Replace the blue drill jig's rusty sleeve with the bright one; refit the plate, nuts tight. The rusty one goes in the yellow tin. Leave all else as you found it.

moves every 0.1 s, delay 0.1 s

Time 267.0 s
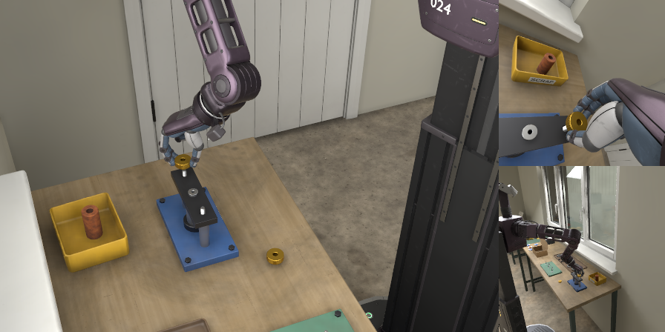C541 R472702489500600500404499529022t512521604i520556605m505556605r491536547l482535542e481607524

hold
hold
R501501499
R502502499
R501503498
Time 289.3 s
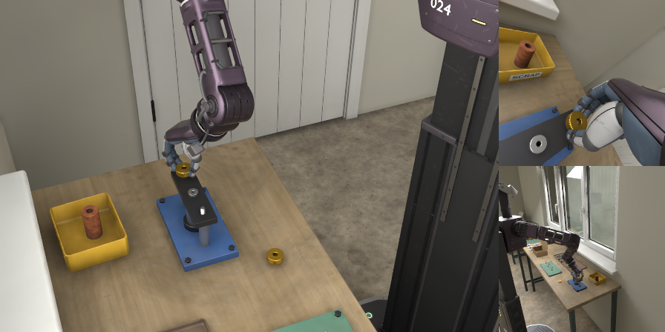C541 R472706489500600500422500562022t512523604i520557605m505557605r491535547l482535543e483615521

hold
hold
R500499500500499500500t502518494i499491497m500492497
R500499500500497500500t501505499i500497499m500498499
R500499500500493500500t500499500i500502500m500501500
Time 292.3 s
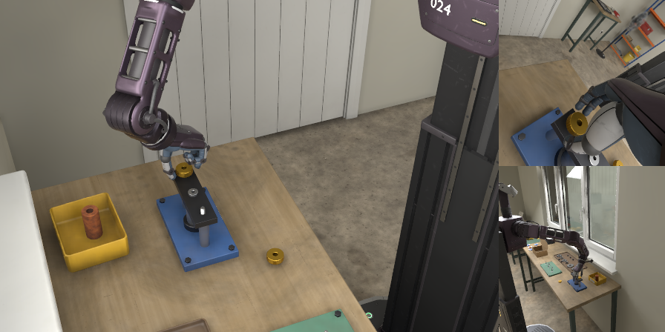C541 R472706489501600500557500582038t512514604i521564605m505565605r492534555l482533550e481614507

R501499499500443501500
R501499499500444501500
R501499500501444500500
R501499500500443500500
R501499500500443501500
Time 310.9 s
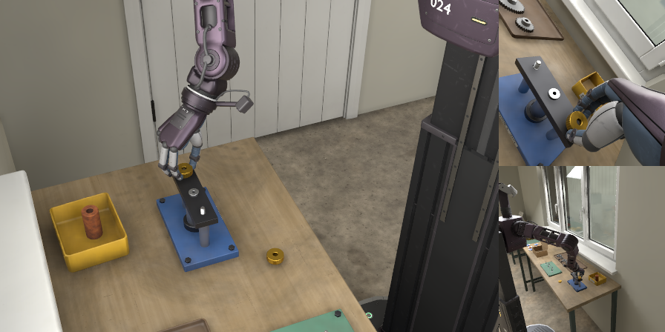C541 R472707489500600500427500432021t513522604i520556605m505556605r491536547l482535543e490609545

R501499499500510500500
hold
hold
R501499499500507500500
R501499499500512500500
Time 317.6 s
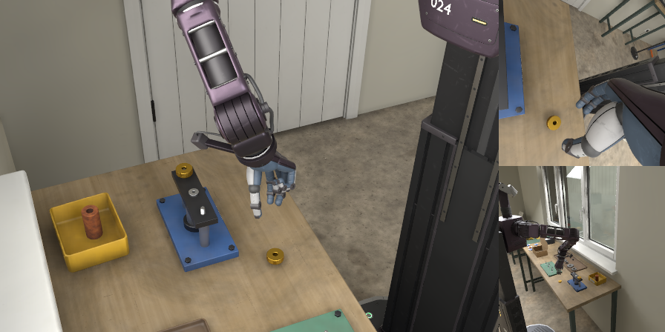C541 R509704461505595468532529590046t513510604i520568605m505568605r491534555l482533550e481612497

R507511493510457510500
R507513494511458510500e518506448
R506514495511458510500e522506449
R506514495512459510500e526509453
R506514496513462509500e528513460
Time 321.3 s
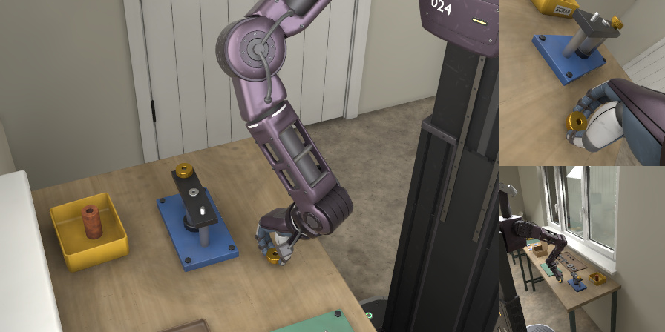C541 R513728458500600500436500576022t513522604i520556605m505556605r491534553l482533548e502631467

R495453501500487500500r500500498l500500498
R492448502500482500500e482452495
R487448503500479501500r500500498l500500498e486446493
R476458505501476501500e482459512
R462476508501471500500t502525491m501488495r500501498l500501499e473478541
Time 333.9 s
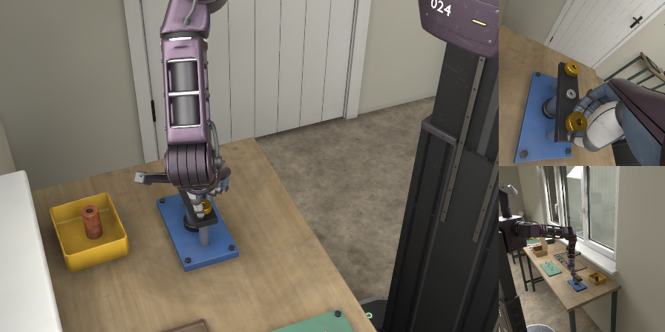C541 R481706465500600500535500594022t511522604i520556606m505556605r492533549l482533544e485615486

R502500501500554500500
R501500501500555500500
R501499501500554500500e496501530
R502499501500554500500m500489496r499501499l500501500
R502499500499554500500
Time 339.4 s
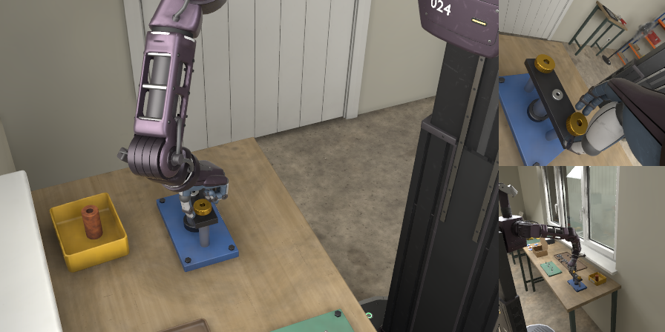C541 R481706465501600500556500583038t512514604i520565605m505565605r492534556l482533550e485613485

R502499500500444501500
R502499500500444500500
R501500500500444500500e499491498
R501500500500444501500e497494505
R501499500500443501500e494498515
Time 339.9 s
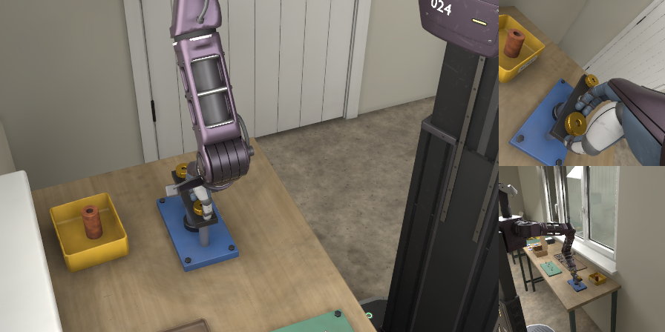C541 R481706465501600500448500585038t512514604i520565605m505565605r492534556l482533550e485606479

R501499499500443500500e492503525
R502500499499458500500e493505525
R501499499499481501500
hold
hold
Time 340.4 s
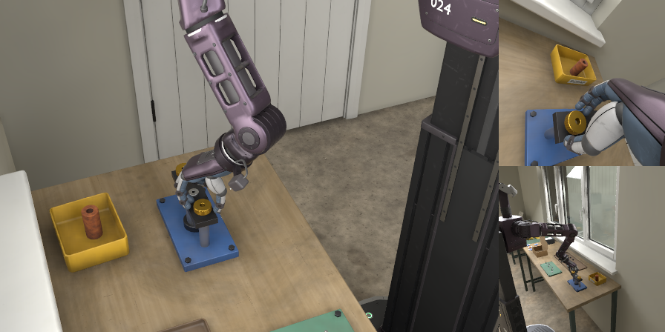C541 R482706465500600500405500531038t512514604i520565605m505565605r492534556l482533550e482607487

R501500499
hold
hold
R501500501500500500500
hold
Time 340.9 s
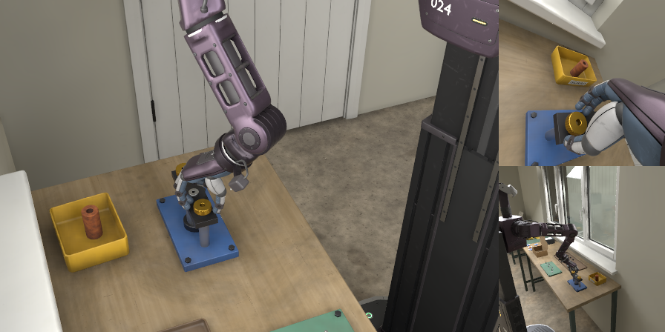C541 R482706465500600500405500532038t512514604i520565605m505565605r492534556l482533550e482607487

hold
Ri500499500
Rt500511500i500488500m500489500
hold
Rt500508500i500495500m500492500
Rt501506498i499499499m500501499r500500499
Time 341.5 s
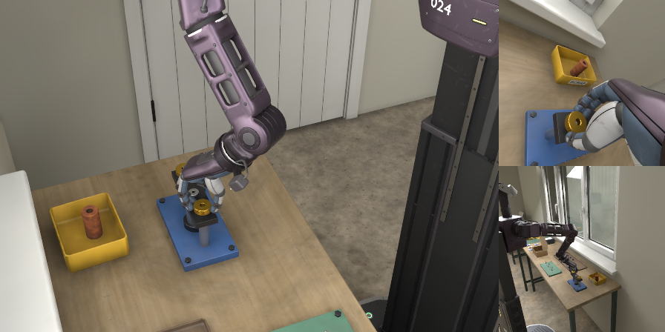C541 R482706465500600500405500532025t512520605i521557606m505557605r492534556l482533550e482607487

Rt502516495i498494497m500497497r500500497l501500498
Rt502517495m500495498
R500499500500514500500i499493498m500495498l501500498
R500499501500535500500t501517495i499491498m500494498r500500498l501500498
R500500501500549500500t502520493i499490497m499493497r500500498
R500500501501555500500t503523492i499490497m499492497r500500498l500500498e504508493
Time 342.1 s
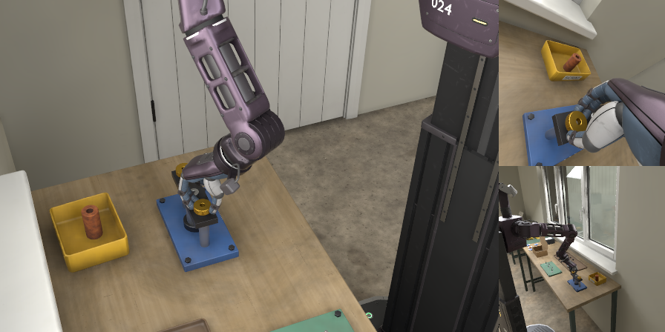C541 R482706465500600500420500560023t512521604i520557605m505557604r492533552l483533547e483610486

R500499501501556500500r500500498l500500498e504504491
R501499501501555500500r500500498e504502491
R501499501500555500500t505523492r500500498l500501498
R501499502500555500500r500501498
R501499502500556500500
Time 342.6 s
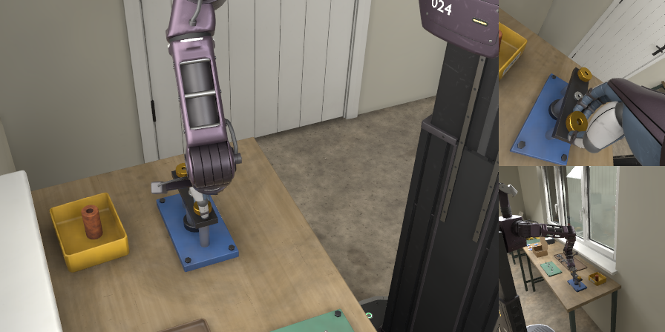C541 R482706464500600500496500600022t511522604i521556604m505557604r492533550l482533545e485612483

R501499502500555500500e498509513
R501499502500555500500
R501499501501556500500i498490497r500501499l500501499
R501499502500555500500
R501499502500555500500
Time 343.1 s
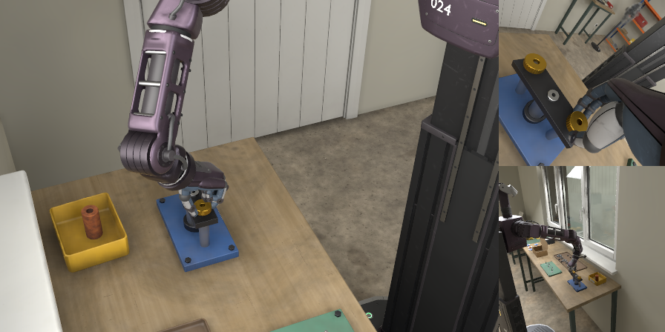C541 R481706465500600500582500557022t511522604i520556604m504557604r492534548l482534543e484617492

R502499501500556500500
R502499501500555500500t506522492r499501499
R502499501500555500500
R502499501499555500500
R502499501499556500500
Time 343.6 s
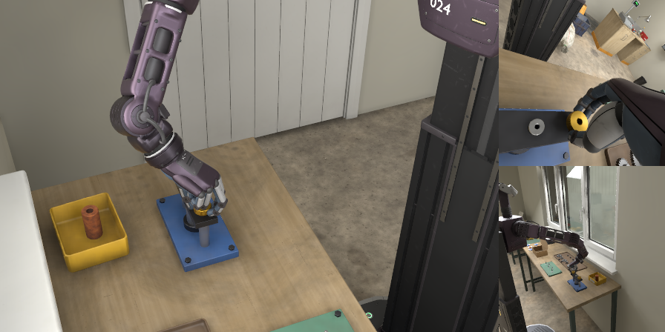C541 R481706465500600501589501454022t511522604i520557605m504557604r491536547l482535543e482616516

R501499501499556500500
R501499500500555499500
R502499499500555499500
R503499498499555500500e493477493
R502498498498555500500e495487491
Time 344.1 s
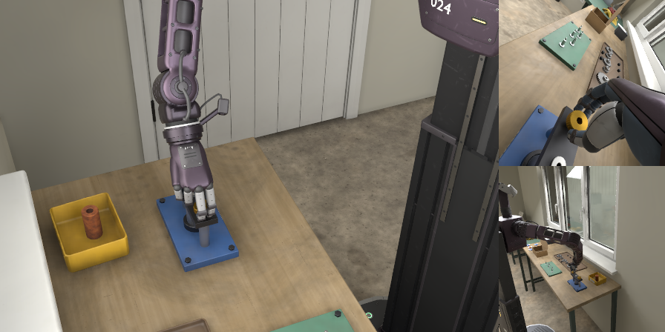C541 R481706465500600500509500400022t512522604i520557605m504557604r491536547l482535543e482608525

R501499499500555500500e501504501
R501499499501556500500e507521510
R501499500501555500500
R501499500501555500500
R501499500500555500500
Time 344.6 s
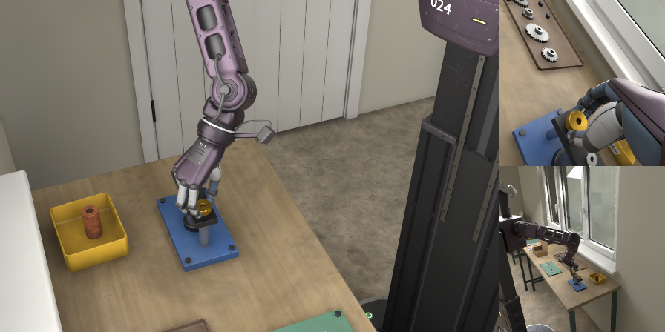C541 R482706465500600499428500431022t513522604i520557605m504556604r491536547l482535543e483614526

R500499499500554500500e502520471
R502500499501552499500e496504454
R502500499501546500500e491482438
R500499500501541501500e494477440
R499498500501526501500t503521493i498487497e498485464
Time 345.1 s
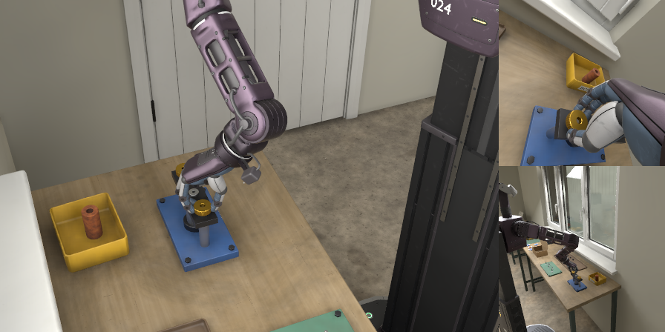C541 R482707465501600499402501517022t513523603i520558605m504557604r491536547l482535543e483618506

hold
R499499501500502500500
hold
Rt502517494i498492497m501495498
R501499500501499500500t500506498i499498499m500499499
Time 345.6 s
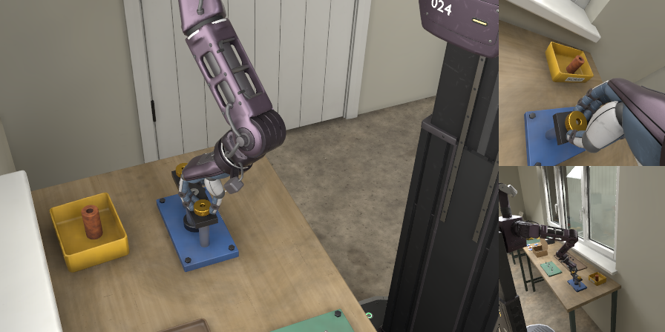C541 R482706465500600500408500540022t513521604i520556605m504556604r491536547l482535543e482615497

R501499500501497500500t500499500i500501500m500501500
R501499500500494500500t500497500i500503500m499503500
R501499500500487500500t500496500i500505500m500505500
R501500500500470500500t500494500i500507500m500508501r500500503l500500502e497497521
R501500500500453500500i500505500m501505501r500499503l500499503e498502543
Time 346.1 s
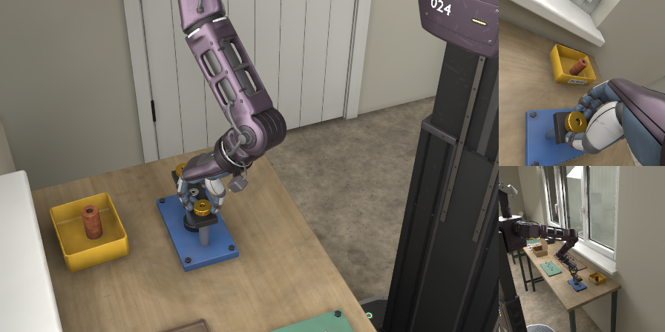C541 R481706465500600500403500525031t513517604i520561605m504560604r491536547l482535543e482614500

R502500501499445500500t500497501r500498506l501498505e501503558
R502499501499443500500r500500504l500499503e506503561
R502499500499442500500t500501500r500500503l500500502e509500558
R501499500499442501500t500501500r500500502l500500501e508494544
R500499500499442501500l500500501
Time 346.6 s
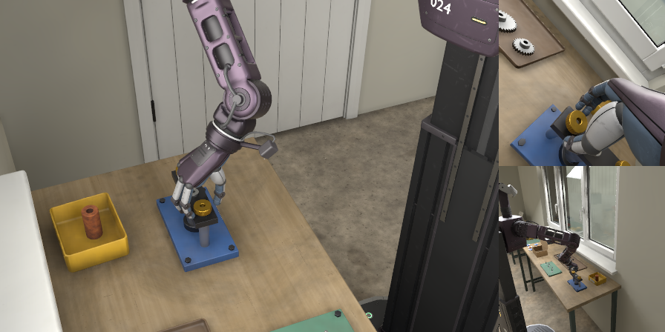C541 R482706465501600500426501432038t513514604i520565605m505564605r491534553l482533548e484614527

R500499499500442500500r500500502l500500501
R500499499500442500500l501500501
R501499499499442500500r500500501
R501500500500443500500e495499479
R501500500501443500500l500500501e497507476
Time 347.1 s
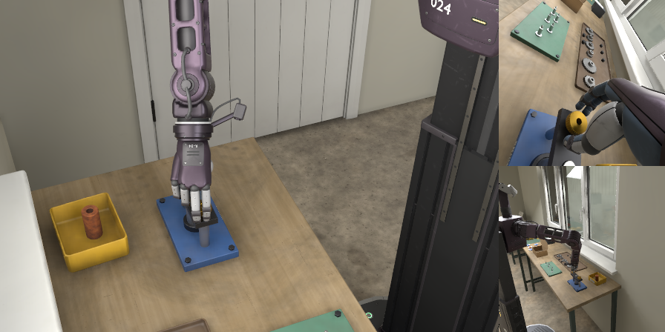C541 R482706465500600499512499401038t513514605i520565605m505564605r491534555l482533549e482609525

R501499501501443500500
R501499500501443499500
R501499499501444499500e501514462
R502500499501443500500
R502500500500443500500
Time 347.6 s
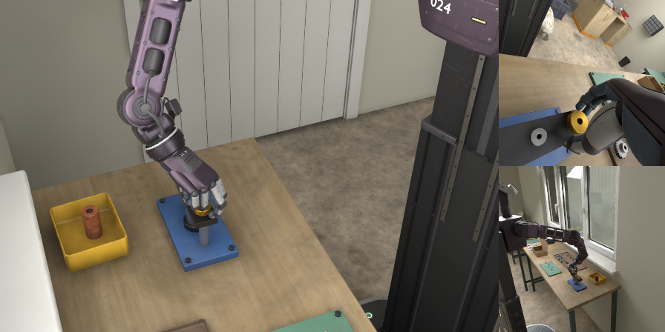C541 R481706465500600500592500461038t513514605i520565605m505564605r491534555l482533550e481614509

R502499499500443500500
R503499499501443500500
R502499499501443500500
R502499499500443500500e505492470
R502499499500443500500
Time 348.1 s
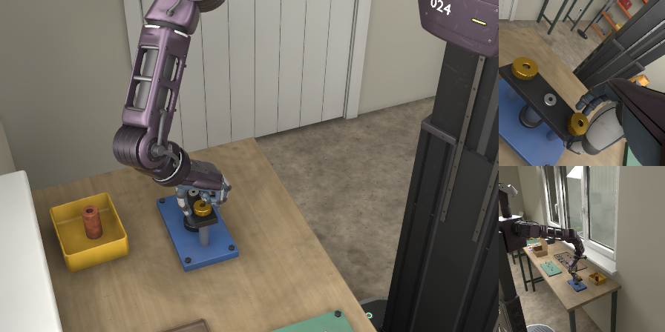C541 R481706465500600500580500560038t513514605i520565605m505564605r491534555l482533550e484616490

R503500499500444500500
R503500500500443501500
R502499500500443501500
R501499500500443500500
R501499500500444500500e499490498
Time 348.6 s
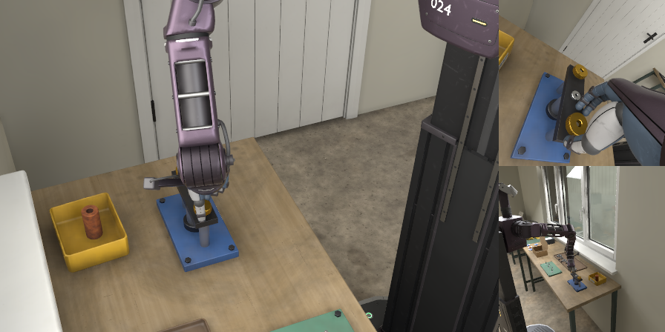C541 R481706465500600500478500598038t513514605i520565605m505564605r491534555l482533550e486608479

R501499500500444500500e496495508
R501500500500443501500e493501519
R501500500499448501500e492505527
R502499499499467501500
R501499499500487501500
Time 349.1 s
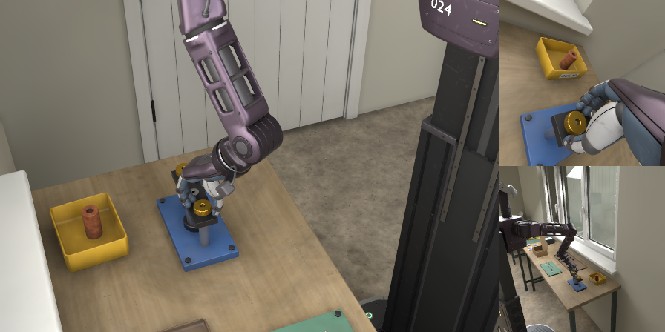C541 R482706465500600500407500536038t513514605i520565605m505564605r491534555l482533550e483607487

R501500498500498500500e499502504
hold
hold
Rt500506500i500495500m500495500
Rt500512500i500489500m500489500
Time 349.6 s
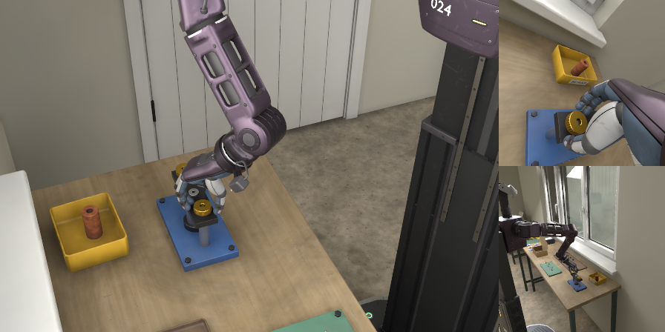C541 R482706465500600500405500531038t513514605i520565605m505564605r491534555l482533550e482607488

R501499500t500511500i500489500m500489500
Rt500502499i500501500m500500499
Rt501512496i499498499m500498498r500500498l501500499
Rt502522492i498493497m500493496l501500498
R501499500500504501500t502525491i499490497m500490496r500500497
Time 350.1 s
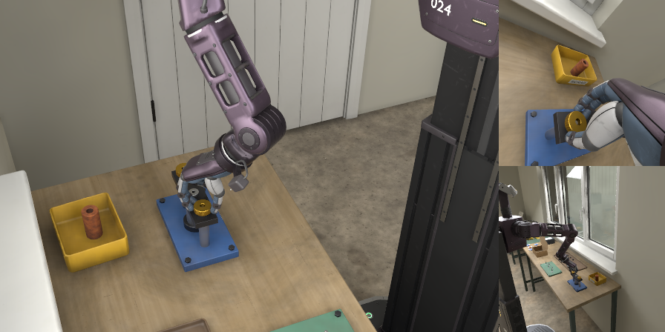C541 R482706465500600500405500532024t513521604i520558605m505558604r491534555l482533549e482608488

R500499500500522501500t502525491i499488497m499488496l500500498
R499499500500542500500r500500498l500500498
R499499501500552500500r500500498
R500499501500555500500m500490496r500500498l500500498e504505491
R500499501501556500500e505503488
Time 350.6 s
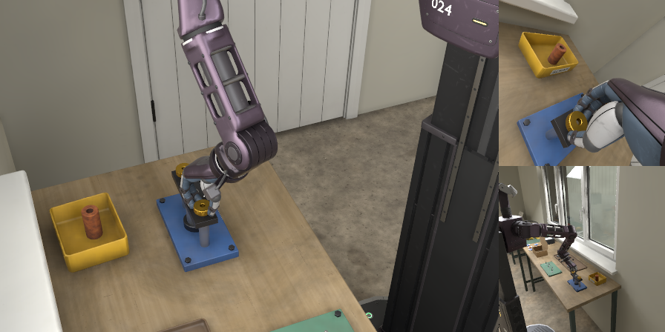C541 R482706465500600500439500579022t511521604i520556605m504556604r492534551l482533546e484611485

R501499501501556500500t505526490r500500498l500501498e504503491
R501499501500556500500
R501499501500555500500r500501498l500501498
R501499502500555500500
R501499502500555500500
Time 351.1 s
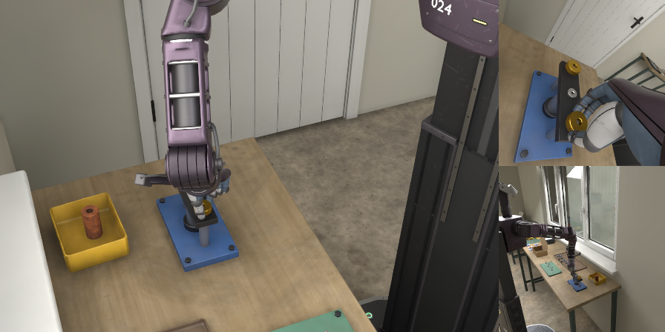C541 R482706464500600500534500594022t511522604i520556605m504556604r492534549l482535544e485616486

R501499502500555500500
R501500502500556500500t506525491r500501499
R501500502500556500500e495502529
R501499501500555500500
R501499501500555500500
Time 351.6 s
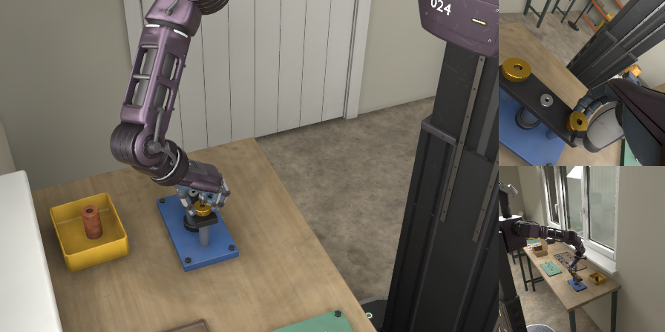C541 R481706465500600500595500532022t511522604i520556605m504556604r492535547l482535543e483618496

R501500501500556500500
R502499502500556500500
R502499501500556500500
R502499501499555500500
R502499501499556500500
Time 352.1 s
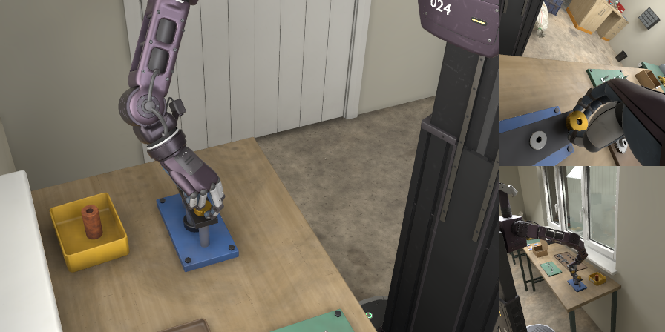C541 R481707465500600501579501439022t511522604i520557605m504556604r492536547l482535543e482616518

R502499501500556500500t506525491i498488496
R502499499499556499500
R502499498498555499500e494483491
R501498499499555500500e498496495
R501499499501555500500e504513505
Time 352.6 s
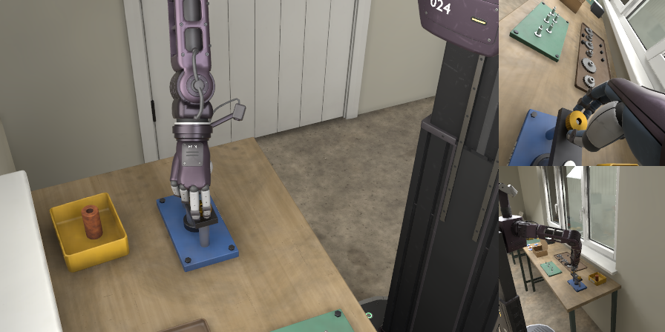C541 R481707465500600499482499402022t512522604i520556605m504556604r492536547l482535543e482608525

R501499500501556500500e508524509
R501499500501556500500
R501499500500556500500
R501499499500555500500e502521475
R501500499500554500500e500516466
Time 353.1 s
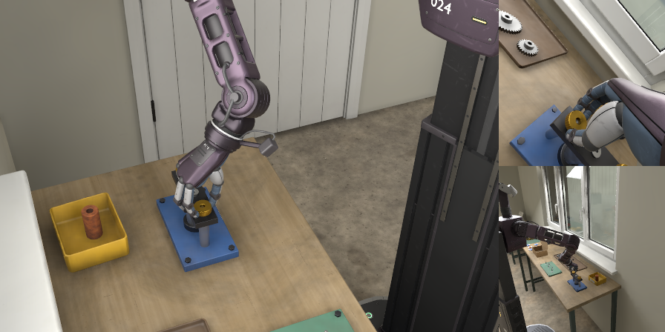C541 R482707465500600500407500462022t514522604i521557605m504556604r492536547l482535543e484620521

R502500499501550500500e494496447
R501500499501544500500e492480436
R499499499501535501500t503524491i497486496e495479448
R499498500501521501500
hold
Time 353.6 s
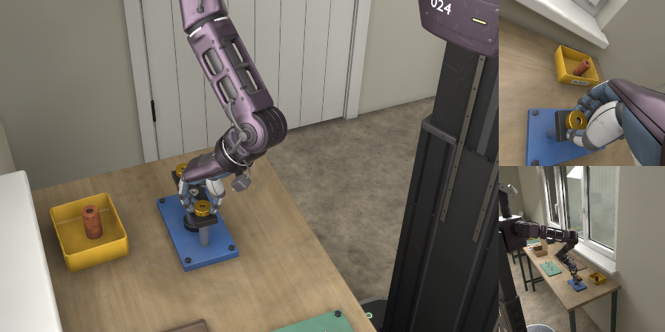C541 R482707465500600500407500537021t513523604i520557605m504556604r492536547l482535543e482615498

hold
R500499500500499500500t503522493i499489497m500492497
R500499500500497500500t501510498i499496499m500497499
R500499500500494501500t500499500i500501500m500501500
R500499500500488501500t500498500i500503500m500503500e499496502
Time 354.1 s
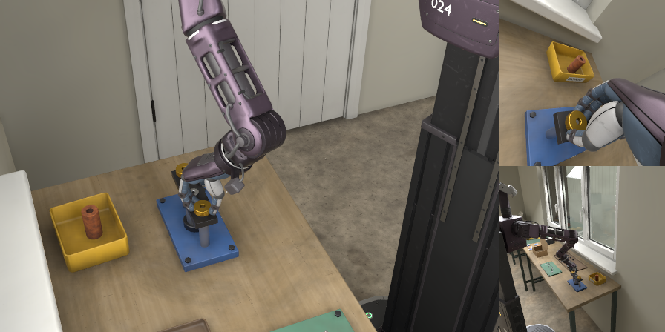C541 R482707465500600500407500537023t513521605i520557605m504556604r492536547l482535543e482615498

R501500500500472500500t500496499i500505500m500505500e498498518
R501500500500456499500t499493499i500507500m500508500r500500501l500500501e498501540
R502500501500448500500t499494500i500504501m501505501r500498505l501498505e501504555
R501499501499446501500t499497500i500502500l500499503e505503557
R501499500499446501500r500499503
